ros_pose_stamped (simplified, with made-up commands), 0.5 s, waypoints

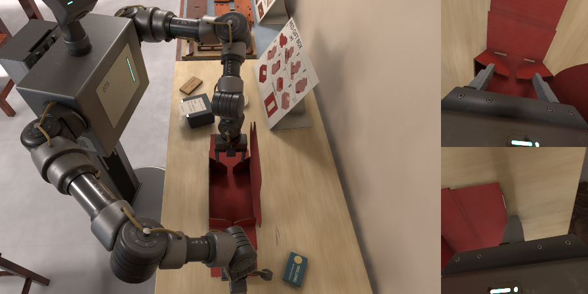R 589 -391 12, 0 0 -100, 30 -95 0, 0. L 483 4 86, 0 0 -100, 97 26 0, 81. Base. Camera 596 -601 1028, -14 56 -82, 97 23 0
right_pose: {position: {x: 0.5892, y: -0.3907, z: 0.0121}, orientation: {x: -0.988, y: -0.154, z: -0.002, w: 0.001}}
right_gripper: {position: 0.0000}
left_pose: {position: {x: 0.4833, y: 0.0036, z: 0.0865}, orientation: {x: 0.610, y: 0.793, z: 0.000, w: 0.001}}
left_gripper: {position: 0.0813}
base: {forward: 0.0000, left: 0.0000, turn_left: 0.000}

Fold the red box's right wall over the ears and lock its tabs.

right_pose: {position: {x: 0.5869, y: -0.3809, z: 0.0121}, orientation: {x: -0.985, y: -0.154, z: -0.081, w: -0.016}}
left_pose: {position: {x: 0.4832, y: 0.0036, z: 0.0725}, orientation: {x: 0.610, y: 0.792, z: 0.000, w: -0.002}}
left_gripper: {position: 0.0817}
base: {forward: 0.0004, left: 0.0000, turn_left: 0.000}
